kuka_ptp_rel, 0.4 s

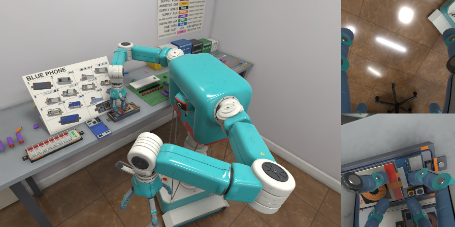R joints 77 60 -64 119 88 -91 114, 410 -204 59, 2 0 -100, 78 -63 1, 38, tips 0 -26 123, 26 0 123, 0 26 123, -25 0 123. L joints 70 89 -51 108 -78 97 -53, 423 413 155, 0 0 -100, 0 -100 0, 126, tips 0 73 123, 73 0 123, 0 -73 123, -73 0 123. Torso joints 323. Base. Camera 500 718 729, -31 -72 -62, -93 36 6

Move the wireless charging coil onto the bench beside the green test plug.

R: PTP_REL {A1 -1.69, A2 3.11, A3 1.08, A4 4.84, A5 0.41, A6 0.35, A7 17.53}
